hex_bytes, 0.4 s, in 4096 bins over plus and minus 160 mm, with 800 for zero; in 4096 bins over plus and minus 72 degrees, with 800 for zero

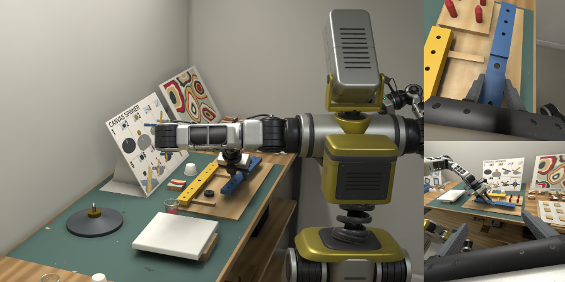R 530 602 1896, -94 34 -2, -6 -11 99, 110. L 109 825 1836, 22 82 53, 92 0 -39, 39. Base. Camera 877, 0 35 94, 100 -1 0

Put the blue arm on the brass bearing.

8008008008008008000006B565B479800800800FF8800800800
